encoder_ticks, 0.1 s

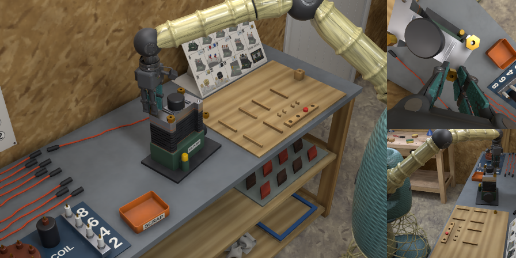R joints 129 0 45 66 -35 -76 38, 857 103 241, 0 -1 -100, -7 100 -1, 22. Torso joints 503. Camera 92 1217 1197, 38 -69 -62, -88 -48 -1
3517,2048,2562,2798,1650,1183,2482,22,503

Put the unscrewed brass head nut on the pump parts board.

3492,2068,2617,2794,1592,1156,2198,0,503
